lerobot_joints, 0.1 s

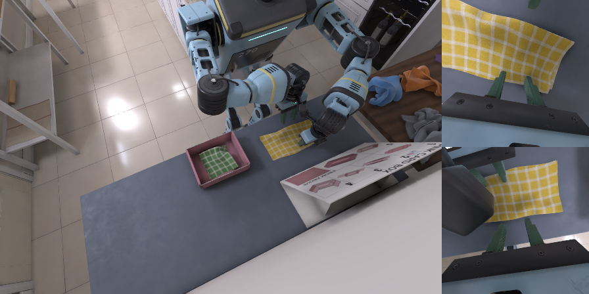R joints 125 17 -100 112 80 -81 96, 443 -18 81, 20 0 -98, 1 -100 0, 40. L joints 113 6 -93 64 95 -89 -122, 552 15 31, -17 1 -98, 0 100 1, 40. Torso joints 377. Base. Camera 807 -440 819, -44 13 -89, 39 92 -6
{"right_j1.pos": 125.0, "right_j2.pos": 17.2, "right_j3.pos": -100.0, "right_j4.pos": 112.4, "right_j5.pos": 80.5, "right_j6.pos": -81.3, "right_j7.pos": 95.6, "right_grip.pos": 36, "left_j1.pos": 113.2, "left_j2.pos": 6.0, "left_j3.pos": -93.4, "left_j4.pos": 63.9, "left_j5.pos": 94.7, "left_j6.pos": -89.5, "left_j7.pos": -121.9, "left_grip.pos": 36, "t1.pos": 376.9, "forward.pos": 0.0, "left.pos": 0.0, "turn_left.pos": 0.0}

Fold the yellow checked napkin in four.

{"right_j1.pos": 125.0, "right_j2.pos": 17.2, "right_j3.pos": -100.0, "right_j4.pos": 112.4, "right_j5.pos": 80.5, "right_j6.pos": -81.3, "right_j7.pos": 95.6, "right_grip.pos": 36, "left_j1.pos": 112.2, "left_j2.pos": 6.2, "left_j3.pos": -93.6, "left_j4.pos": 64.0, "left_j5.pos": 93.9, "left_j6.pos": -88.6, "left_j7.pos": -122.0, "left_grip.pos": 36, "t1.pos": 376.9, "forward.pos": 0.0, "left.pos": 0.0, "turn_left.pos": 0.0}
